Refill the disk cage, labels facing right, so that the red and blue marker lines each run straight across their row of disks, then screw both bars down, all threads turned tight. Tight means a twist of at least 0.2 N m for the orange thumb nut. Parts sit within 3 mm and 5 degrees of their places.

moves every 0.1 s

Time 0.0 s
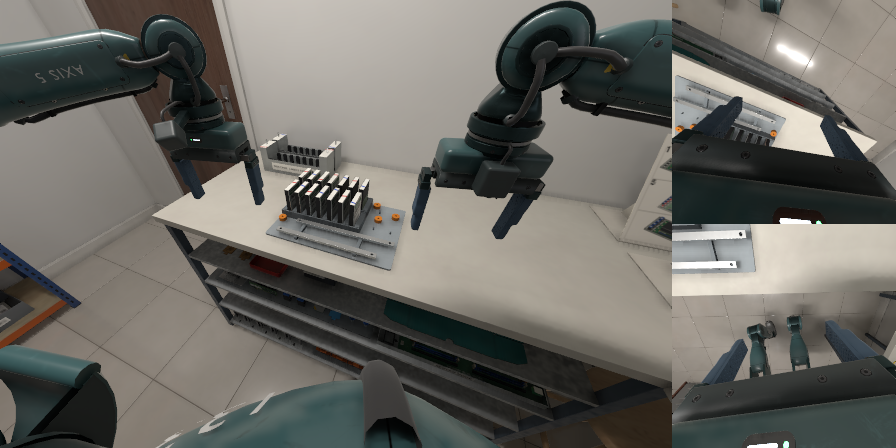C541 R545556313500600500599500484110e609512276 L450557335500600500401500516110e390514291 E510540

hold
R500497500 L500497500
R500490500e500491500 L500491500e500491500
R500482500e500482500 L500482500e500482500
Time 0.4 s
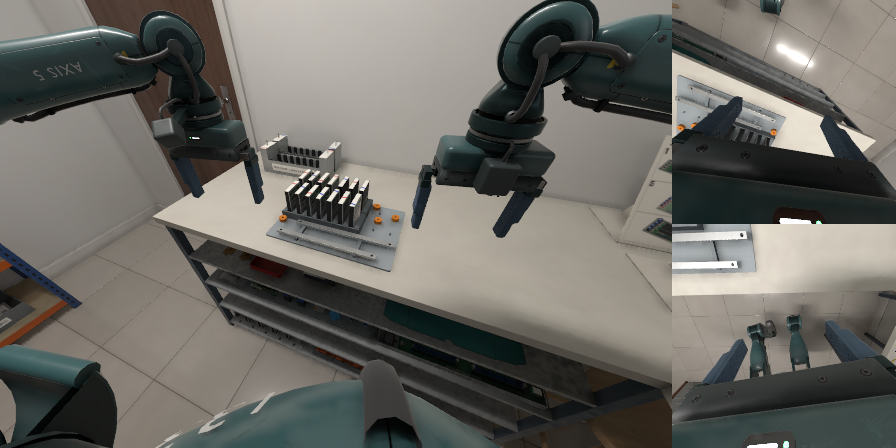C541 R545555313500600500599500484110e609513275 L450556335500600500401500516110e390515291 E510540

R500477500e500478500 L500476500e500478500
R500476500e500478500 L500476500e501478500
R500476500e500478500 L500477500e501478500
R500479500e500479500 L500479500e500479500
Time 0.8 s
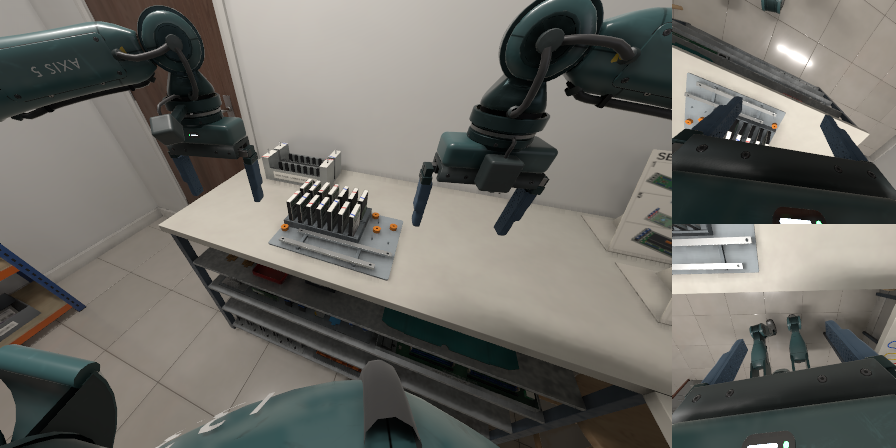C541 R545554313500600500599500484110e609513275 L450555335500600500401500516110e390515291 E510540

R500485500e501481500 L500484500e499481500
R500493500e501489500 L500493500e499488500
hold
hold
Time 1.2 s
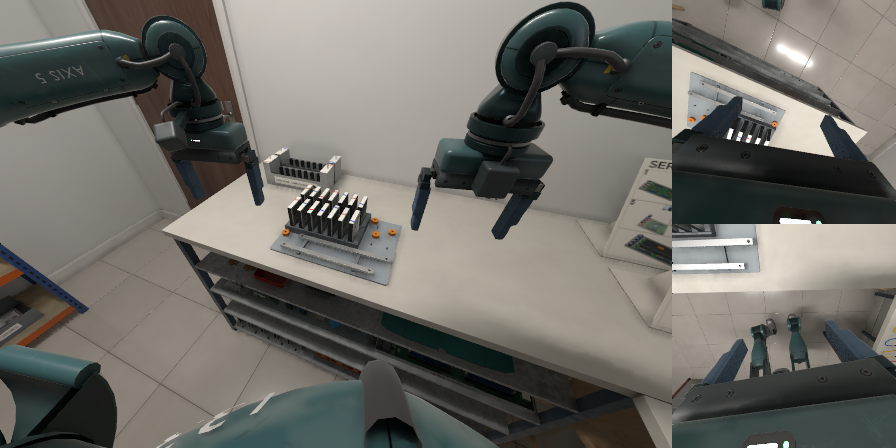C541 R545556313500600500599500484110e609512276 L450557335500600500401500516110e390514291 E510540

R500500500
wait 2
B500501499
B499503496
B498506492
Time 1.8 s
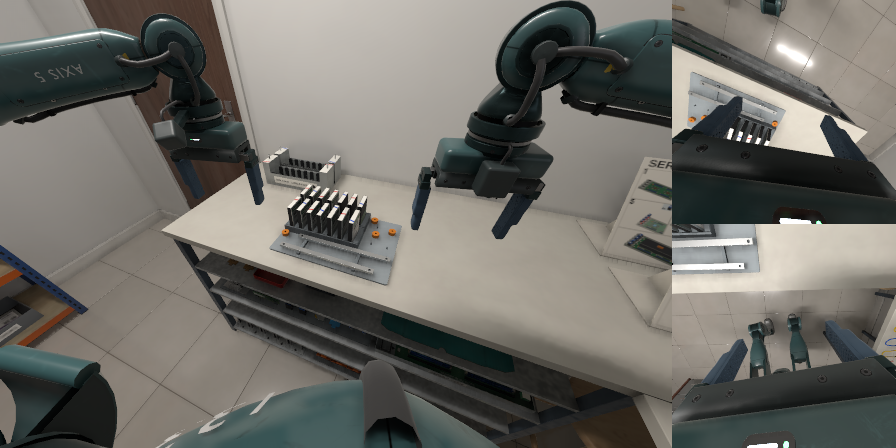C541 R545555313500600500599500484110e609512275 L450557335500600500401500516110e390514291 E510540

B497508488
B496510485
B496513482
B495515479
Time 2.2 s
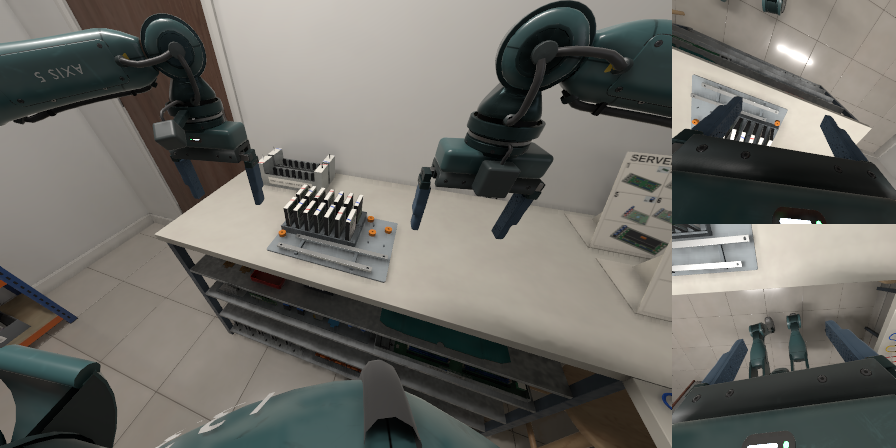C541 R545555313500600500599500484110e609512275 L450557335500600500401500516110e390514292 E510540

B494517476
B494519473
B494521470
B493524466
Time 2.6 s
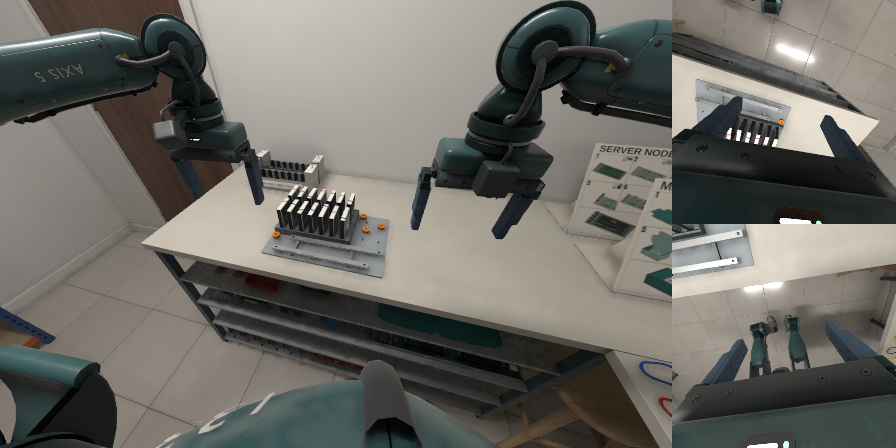C541 R545555313500600500599500484110e609512276 L450557335500600500401500516110e390514291 E510540

B492526464
B491527462
B491528460
B490531456
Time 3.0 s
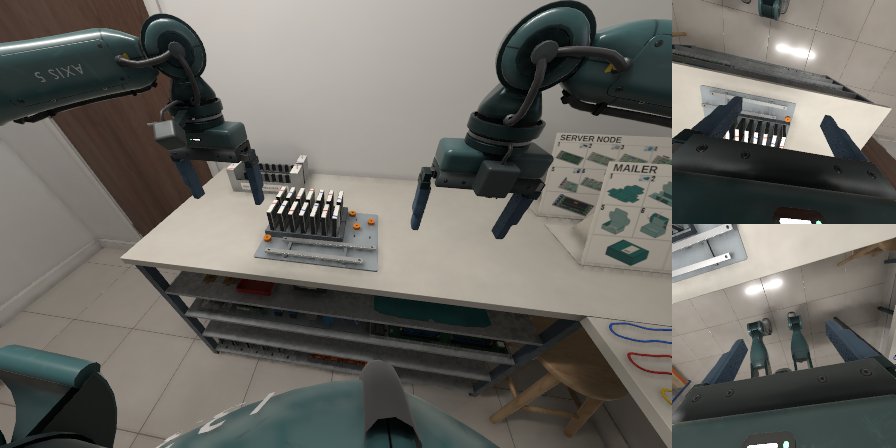C541 R545555313500600500599500484110e608512274 L450557335500600500401500516110e390514293 E510540

B490533454
B490534453
B490535450
B489536449
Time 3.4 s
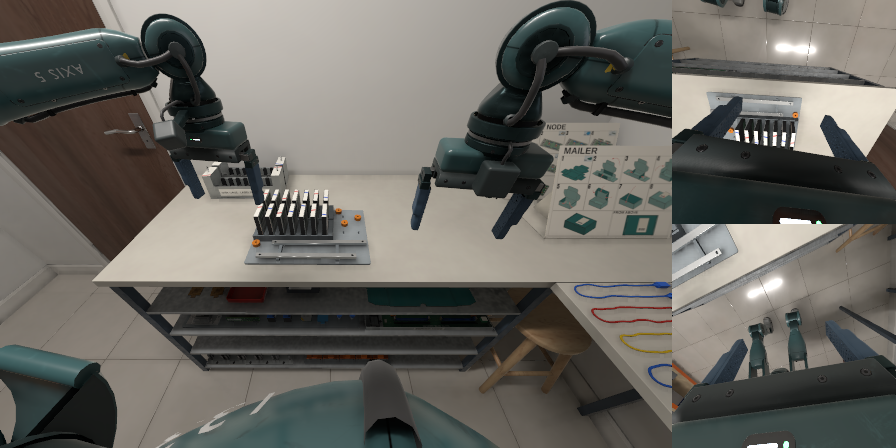C541 R545555313500600500599500484110e608512273 L450557335500600500401500516110e390514293 E510540

B489537448
B489538447
B488539445
B488539444
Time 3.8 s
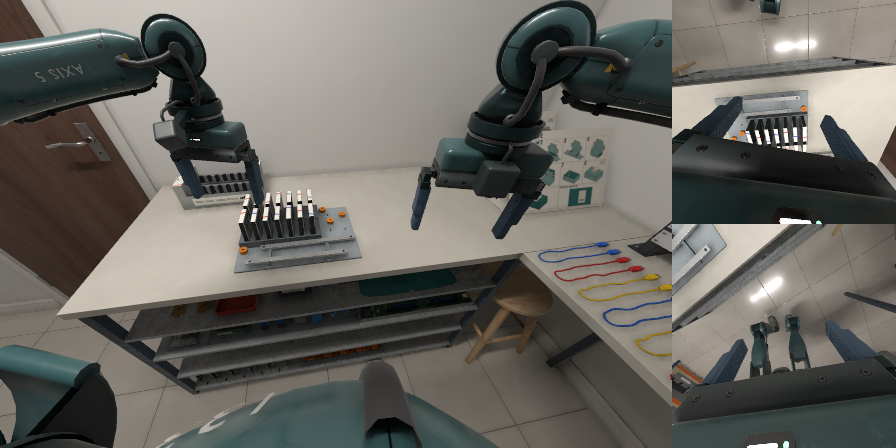C541 R545555313500600500599500484110e608512273 L450557335500600500401500516110e390514293 E510540

B488540443
B488541443
B488541442
B488541442
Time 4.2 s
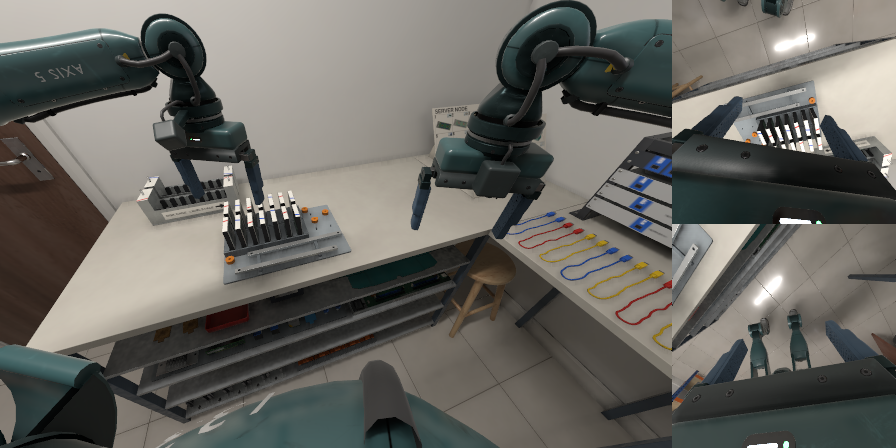C541 R545555313500600500599500484110e609512276 L450557335500600500401500516110e390514291 E510540

B488541443
B488541443
B488540443
B489540444
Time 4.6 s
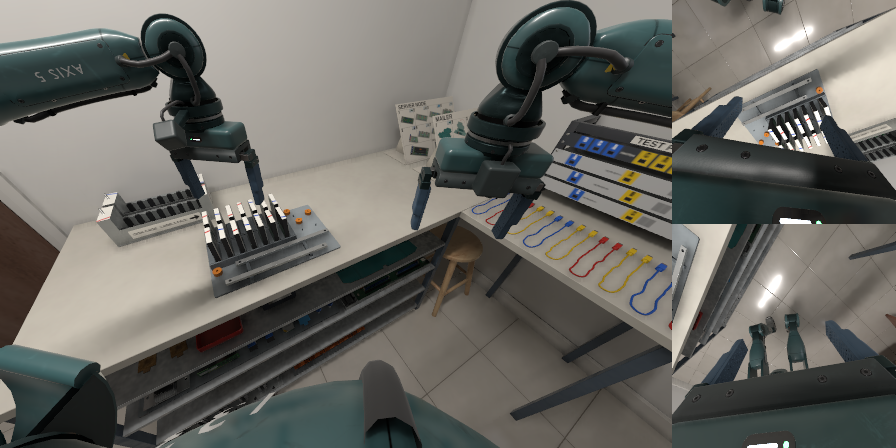C541 R545555313500600500599500484110e609512276 L450557335500600500401500516110e390514291 E510540

B489540445
B489538447
B489536448
B489536448
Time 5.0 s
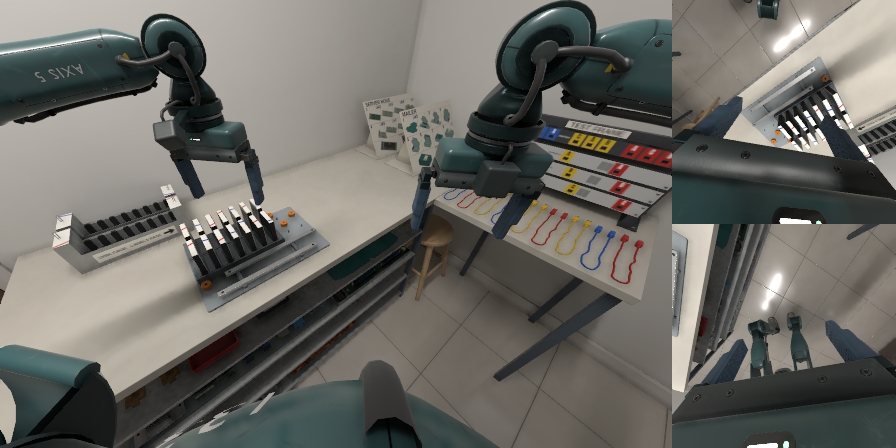C541 R545555313500600500599500484110e609512276 L450557335500600500401500516110e390514291 E510540

B489535451
B489534453
B490532454
B491531456
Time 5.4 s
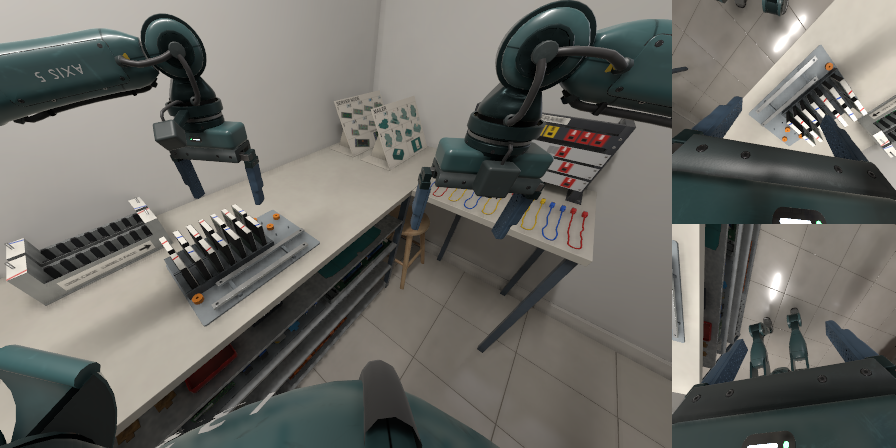C541 R545555313500600500599500484110e609512276 L450557335500600500401500516110e390514291 E510540

B491529459
B491527462
B492526463
B493524466
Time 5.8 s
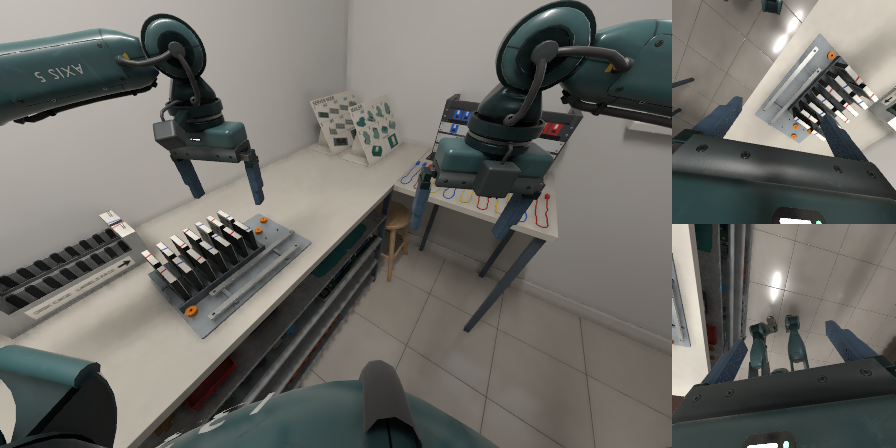C541 R545555313500600500599500484110e609512276 L450557335500600500401500516110e390514291 E510540

B493521470
B494519473
B494517475
B495515478
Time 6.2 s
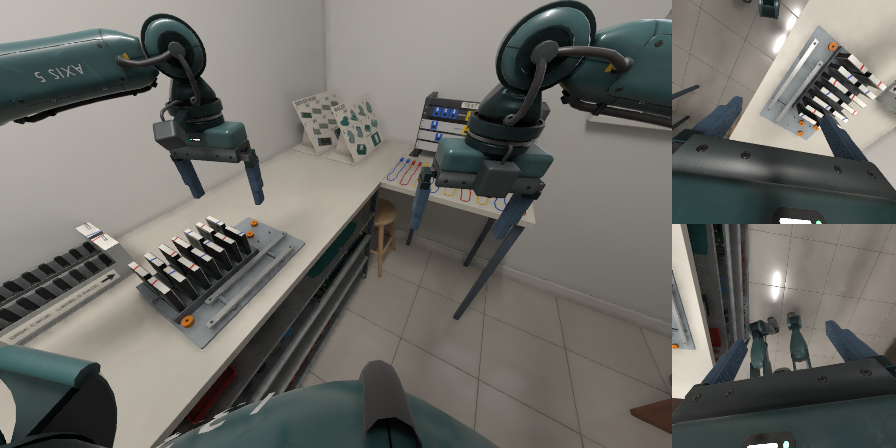C541 R545555313500600500599500484110e609512275 L450557335500600500401500516110e390514292 E510540

B496513482
B497511486
B497508489
B498506492
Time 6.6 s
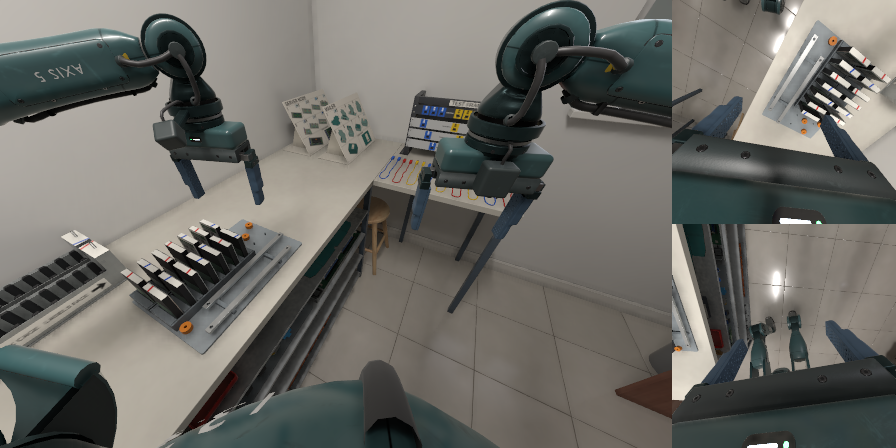C541 R545555313500600500599500484110e609512276 L450557335500600500401500516110e390514291 E510540

B499503495
hold
hold
hold
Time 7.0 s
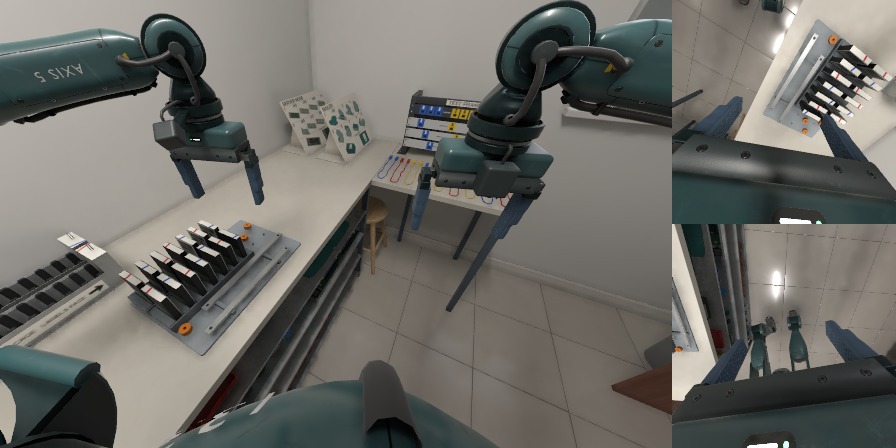C541 R545555313500600500599500484110e609512276 L450557335500600500401500516110e390514291 E510540

hold
hold
E512499
E537496
E571493
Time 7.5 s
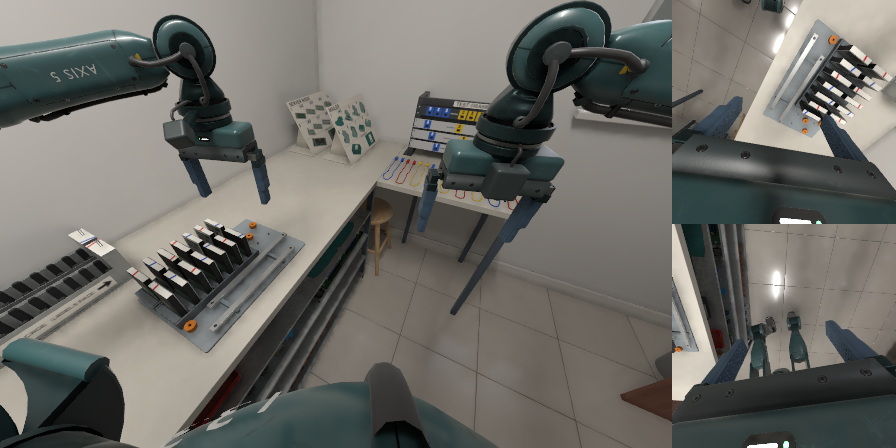C541 R547555312500600500598500482110e610512273 L453557336500600500402500518110e392514294 E511540

E601490
E619489
E621489
E606490
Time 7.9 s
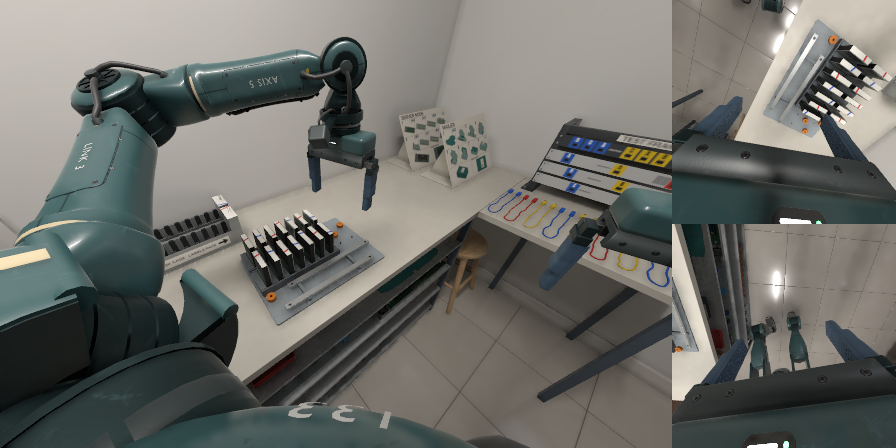C538 R582557280501600500578500438110e619513216 L510558345500600500422500562110e436515337 E539537

E575493
hold
hold
hold
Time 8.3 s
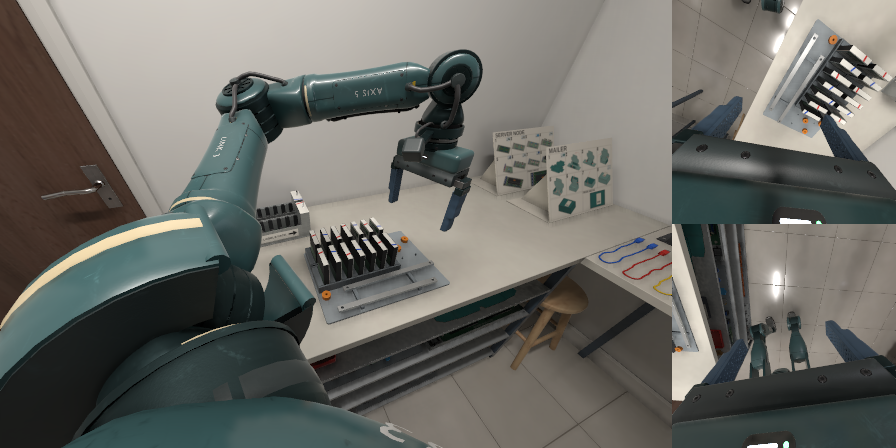C537 R592557258501600500561500420110e612514186 L539558339500600500440500580110e465516349 E553536

hold
hold
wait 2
L494502504500494500460
L486504510500487500460
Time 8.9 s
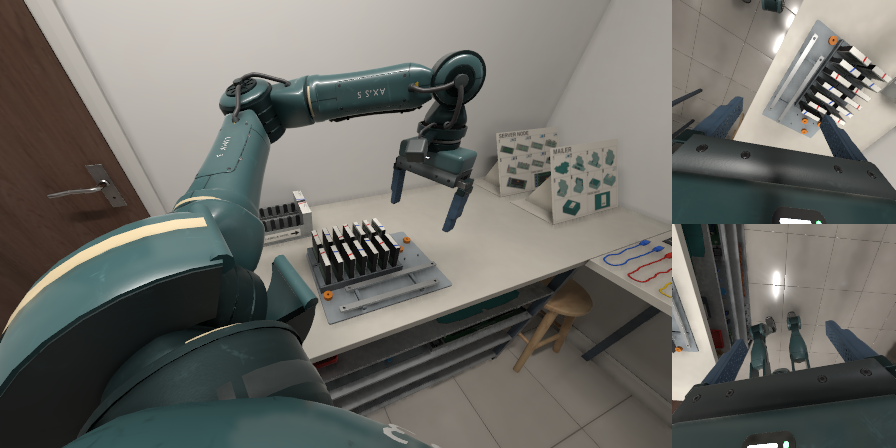C537 R592557257500600500560500420110e612514185 L539559339500600500438500578104e465516349 E554536

L474508518500478500460
L464511524500470500460
L458513528500465500460
L457512529500463500460
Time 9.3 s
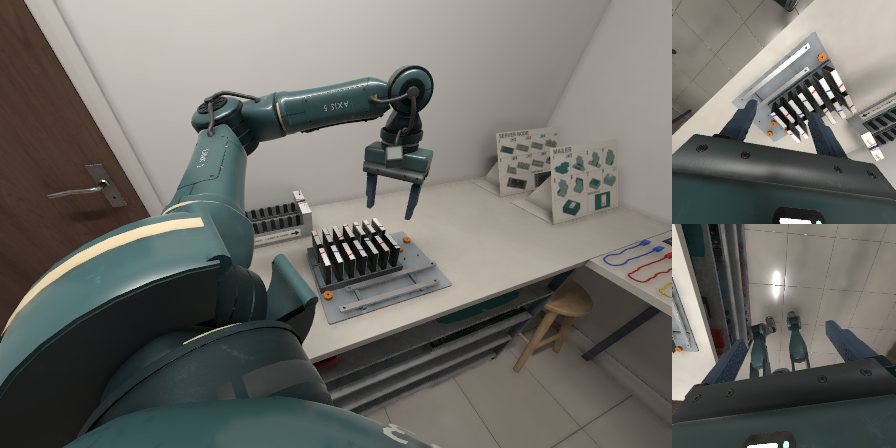C537 R592557257500600500560500420110e612514185 L527562347500600500415500552073e451523349 E554536

L457513530500462500464
L457513530500462500500
L457513530499462501500
L457513530500462501500
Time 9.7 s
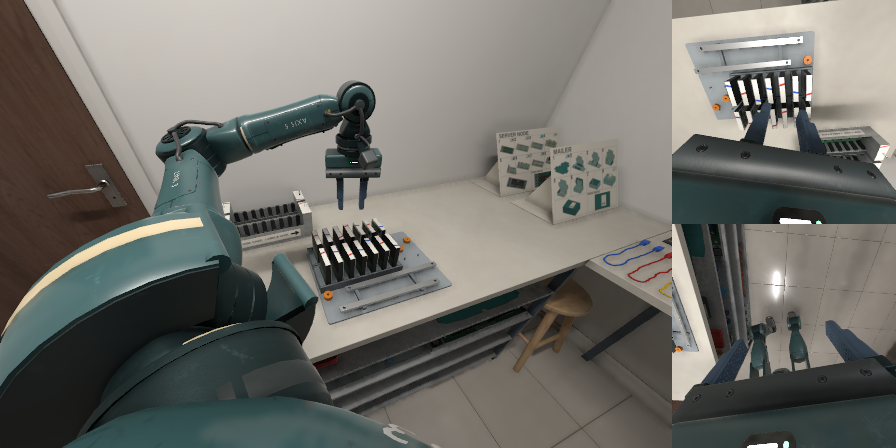C537 R592557257500600500560500420110e612514185 L506568362500600500400500490032e435534345 E554536

L457513530500463501500
L457513529500463500500
L457513529500463500500
L457513530500462501500e483516487
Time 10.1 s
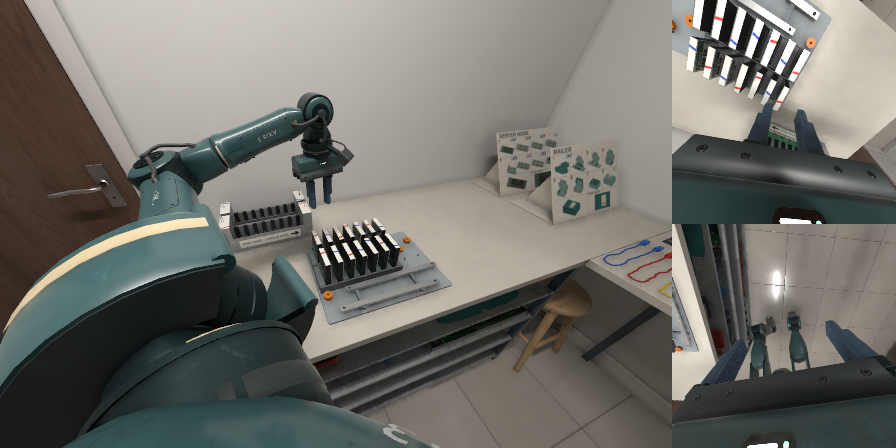C537 R592557257500600500560500420110e612514185 L487574375501600499421500438032e424542338 E554536

L457513530500462501500e488515489
L457513530501462501500
L457513530501462501500
L457514530500463501500
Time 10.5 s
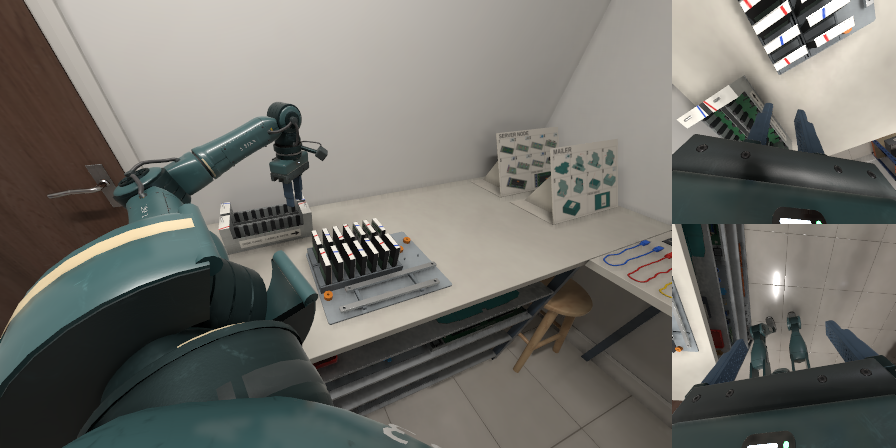C537 R592557257501600500560500420110e612514185 L470579386500600500461500408032e420547334 E554536

L457515530500463500500
L459518528501465500500e498505498
L463524526501468501500
L470529522501473501500
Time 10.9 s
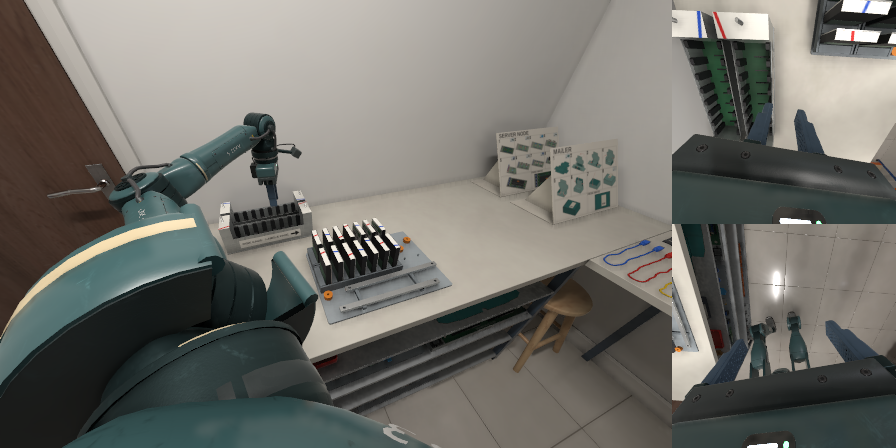C537 R592557257501600500560500420110e612514185 L450588400500600499521499402032e419548333 E554536

L482526514501484501500
L493519506501493500500
L499509502
L500503500
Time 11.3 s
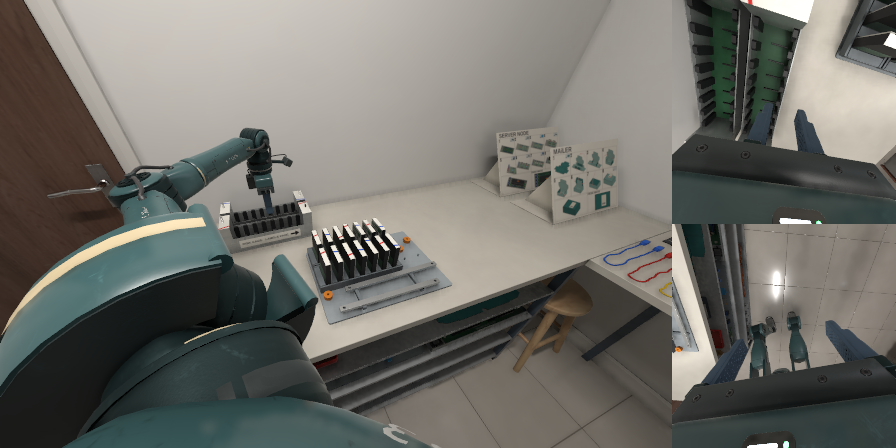C537 R592557257501600500560500420110e612514185 L445596403500600500537500407032e418548333 E554536

hold
L500500500
hold
L501505501
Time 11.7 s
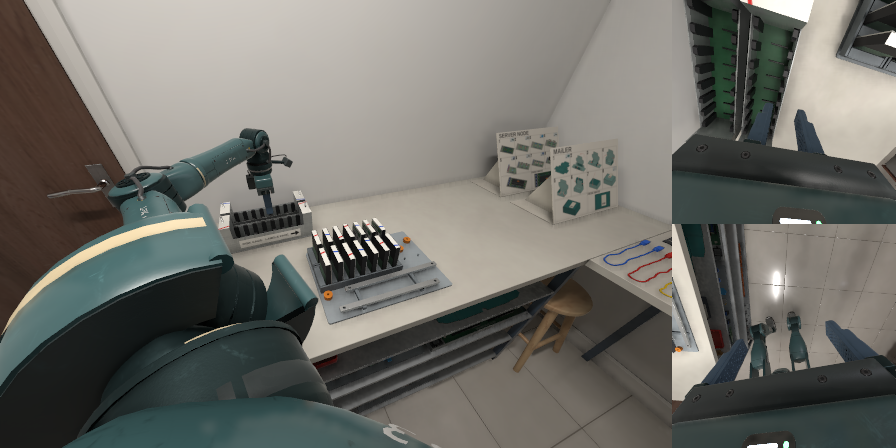C537 R592557257501600500560500420110e612514185 L445597404500600500536500407032e418548333 E554536

L501513502
L501523503500501500500
L501530503
L500531502500501500500
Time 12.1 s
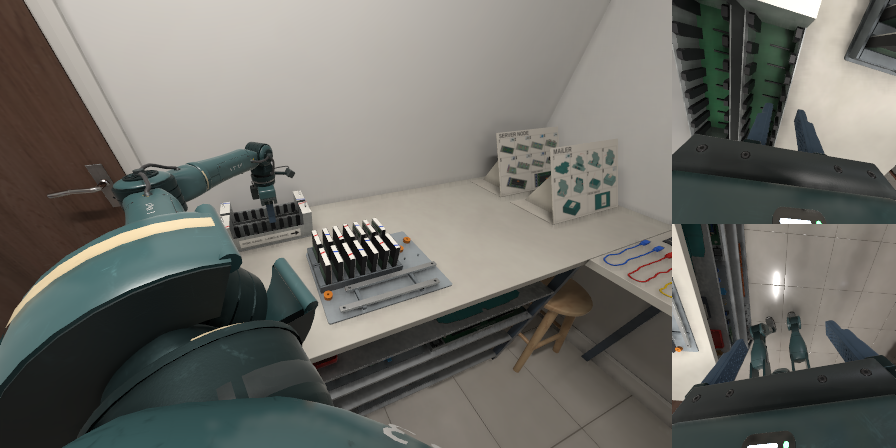C537 R592557257501600500560500420110e612514185 L445608405500600500535500406032e419547334 E554536

L500527501
L500525500
L500523500
L500519500
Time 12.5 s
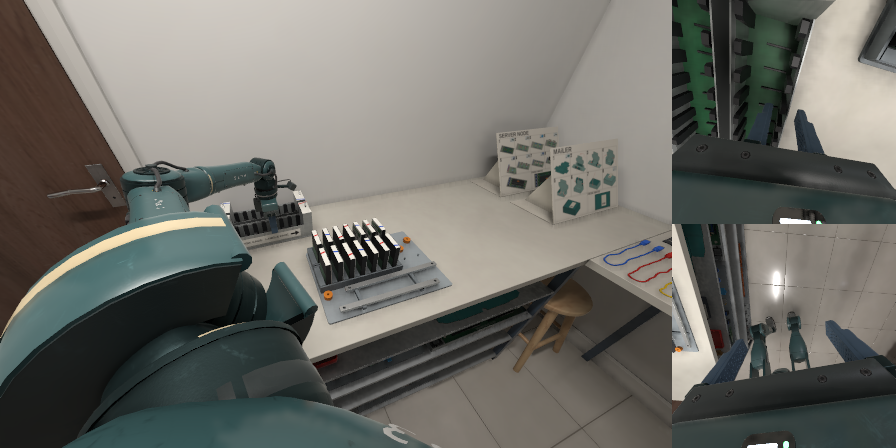C537 R592557257501600500560500420110e612514185 L445618405500600500535500406032e421546335 E554536

L500515500e504494505
L500508500
hold
hold
L500500500500500500468
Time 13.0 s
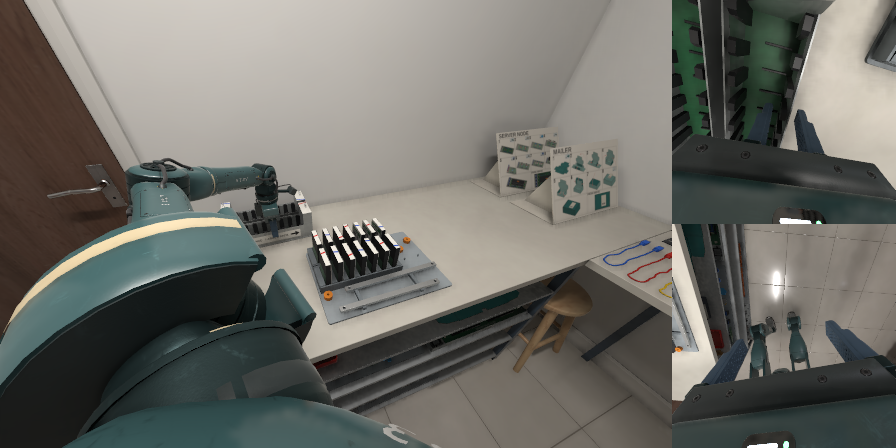C537 R592557257501600500560500420110e612514185 L445622405500600500535500406032e422545336 E554536

hold
hold
hold
hold
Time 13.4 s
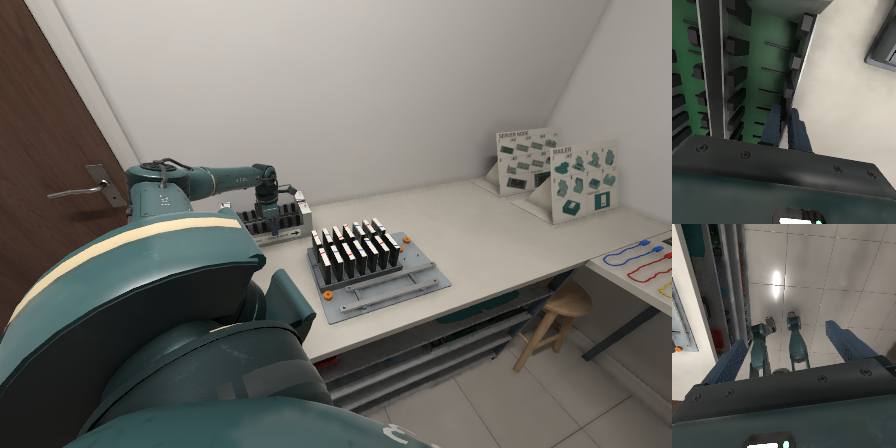C537 R592557257501600500560500420110e612514185 L445622405500600500535500406012e422545336 E554536

hold
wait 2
L502499497
L505499493
L508499489
